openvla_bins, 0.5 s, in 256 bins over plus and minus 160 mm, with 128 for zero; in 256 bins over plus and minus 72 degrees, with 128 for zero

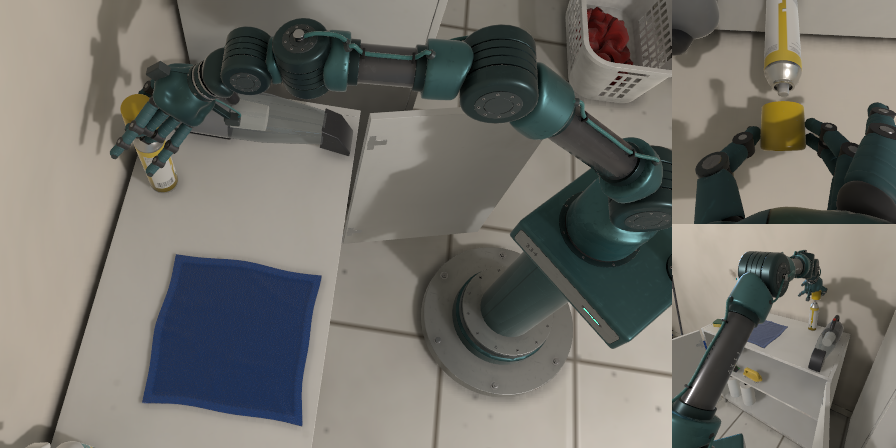R -323 -186 1094, -79 20 58, -6 91 -40, 53, tips 0 -38 145, 35 95 135, 12 33 147, -12 33 146, -35 95 135. Camera 2024, 7 -39 -92

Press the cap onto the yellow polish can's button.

127 137 146 130 128 128 76 128 128 128 128 128 128 128 128 128 128 128 128 128 128 128
